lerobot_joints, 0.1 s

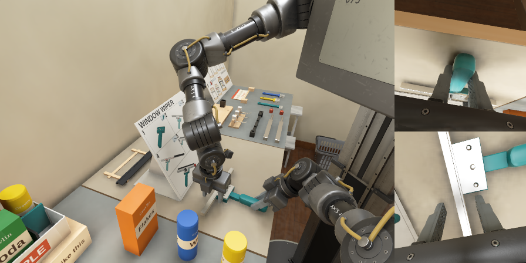R joints 69 11 -117 89 -68 -13 129, 386 -144 27, -15 -13 -98, -65 76 0, 46. L joints 42 7 -124 105 9 -68 74, 258 -75 18, 37 -43 -83, 75 66 0, 25. Torso joints 893. Base. Camera 630 346 594, -30 -81 -51, -94 34 2
{"right_j1.pos": 68.7, "right_j2.pos": 11.0, "right_j3.pos": -117.2, "right_j4.pos": 88.8, "right_j5.pos": -67.7, "right_j6.pos": -13.0, "right_j7.pos": 129.0, "right_grip.pos": 42, "left_j1.pos": 42.3, "left_j2.pos": 6.6, "left_j3.pos": -124.1, "left_j4.pos": 104.5, "left_j5.pos": 9.2, "left_j6.pos": -68.0, "left_j7.pos": 74.3, "left_grip.pos": 23, "t1.pos": 892.9, "forward.pos": 0.0, "left.pos": 0.0, "turn_left.pos": 0.0}

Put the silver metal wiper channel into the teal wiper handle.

{"right_j1.pos": 71.4, "right_j2.pos": 12.9, "right_j3.pos": -115.7, "right_j4.pos": 93.7, "right_j5.pos": -69.6, "right_j6.pos": -12.6, "right_j7.pos": 130.5, "right_grip.pos": 42, "left_j1.pos": 42.3, "left_j2.pos": 6.6, "left_j3.pos": -124.2, "left_j4.pos": 104.5, "left_j5.pos": 9.4, "left_j6.pos": -67.9, "left_j7.pos": 74.3, "left_grip.pos": 1, "t1.pos": 893.0, "forward.pos": 0.0, "left.pos": 0.0, "turn_left.pos": 0.0}
